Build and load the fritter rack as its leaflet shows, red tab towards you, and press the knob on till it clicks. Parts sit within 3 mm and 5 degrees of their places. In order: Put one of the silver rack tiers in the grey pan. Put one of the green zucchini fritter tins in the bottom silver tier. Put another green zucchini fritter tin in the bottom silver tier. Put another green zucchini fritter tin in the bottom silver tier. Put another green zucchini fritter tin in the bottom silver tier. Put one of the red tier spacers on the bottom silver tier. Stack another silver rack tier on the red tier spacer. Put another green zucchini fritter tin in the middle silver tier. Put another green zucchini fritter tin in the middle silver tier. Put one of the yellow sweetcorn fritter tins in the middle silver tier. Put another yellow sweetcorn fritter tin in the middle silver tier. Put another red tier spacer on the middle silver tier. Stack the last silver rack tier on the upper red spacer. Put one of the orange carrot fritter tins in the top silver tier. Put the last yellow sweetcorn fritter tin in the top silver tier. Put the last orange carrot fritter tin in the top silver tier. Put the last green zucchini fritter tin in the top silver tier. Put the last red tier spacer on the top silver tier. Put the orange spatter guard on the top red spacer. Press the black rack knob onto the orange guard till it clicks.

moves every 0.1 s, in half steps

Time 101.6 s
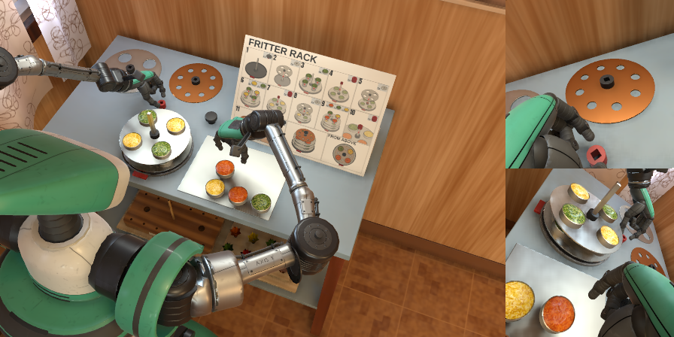C556 R487782451501600500419501559042t515507625i515585626m506544574r490540566l479539559e530738359 L429798512539591488470500405015t515474624i515431625m506456574r490460566l479461559e357701448

L499520502t500494499i500505499m500500498r500500498l500500499e503514505
L499510502t500496500i500503500m501500500r500499500l500500499e502508504
L498506499t500497501i500507501r500500501l500500501e500504503
Lt500499500i500501500l500500501e500500503
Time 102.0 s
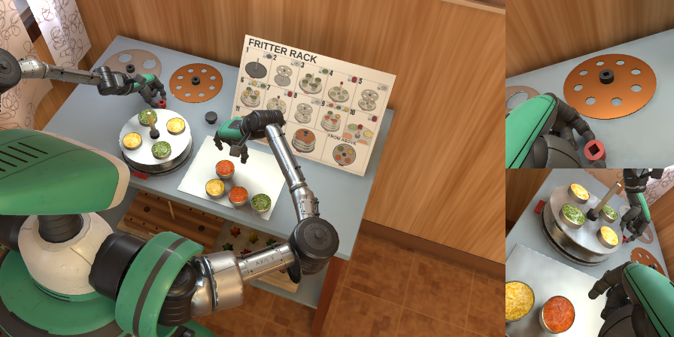C556 R487782451501600500419501559042t515507625i515585626m506544574r490540566l479539559e530738359 L429801512539591488470500405011t515471624i515433625m507457573r490460565l479461559e357703449

Lt501493498i501505498m500500498r500500498l500500499e502498501
L500500500t501487496i501510496m500500497r500500497l501500497e502500501
Lm500500497r500500497e500500503
Lt501488497i502512497m500500497r500500497l501499497e499500502
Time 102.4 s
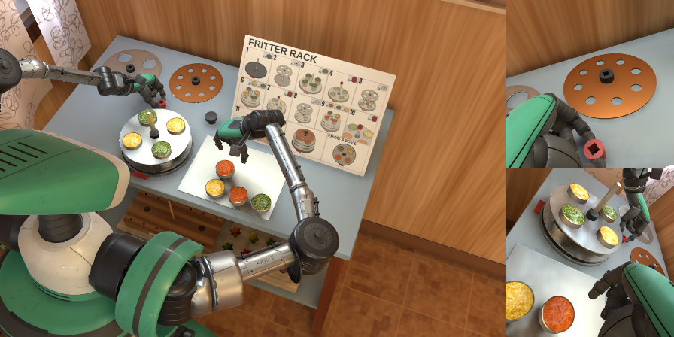C556 R487782451501600500419501559042t515507625i515585626m506544574r490540566l479539559e530738359 L429802512539591487470500405009t515469624i515434625m507456571r490460563l479461557e357703449

Lm500500497r500500497e502498501
Lm500500497r500500497l500500498e500500500
Li501512497m500500497r500500497l500500498e500500500
Le500500500
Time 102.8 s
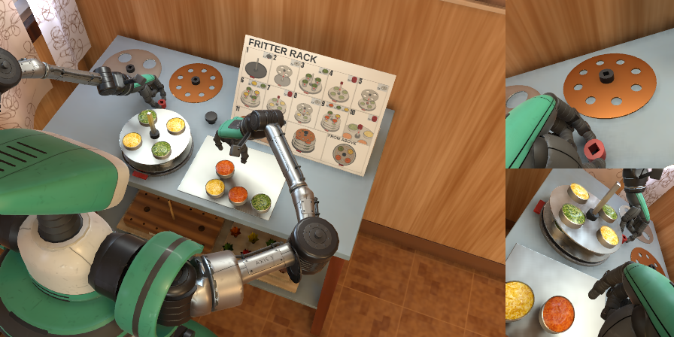C556 R487782451501600500419501559042t515507625i515585626m506544574r490540566l479539559e530738359 L429802512539591487470500405009t515469624i516434625m507456567r490460559l479460554e357704449

L498494499m500500497r500499498l500499498
L492476494500502500500e465500495
L482452485500504500500e432498488
L463428469500508500500t501488496m500499498r499499499l500499499e401488472
